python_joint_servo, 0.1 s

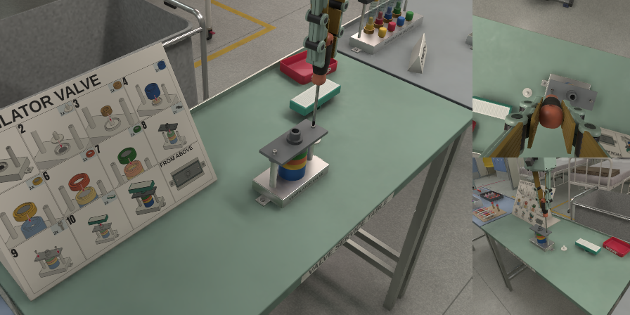R joints -25 40 77 0 63 -162, 840 375 287, 0 0 -100, -12 99 0, 31. Torso joints 156. Camera 379 1066 736, 53 -54 -66, -71 -70 0
arm.servo_j([-0.433, 0.697, 1.336, 0.000, 1.106, -2.825])
arm.gripper.move(0.031)
torso.move(0.156)

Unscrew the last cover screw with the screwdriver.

arm.servo_j([-0.434, 0.699, 1.338, 0.000, 1.103, -2.832])
arm.gripper.move(0.000)
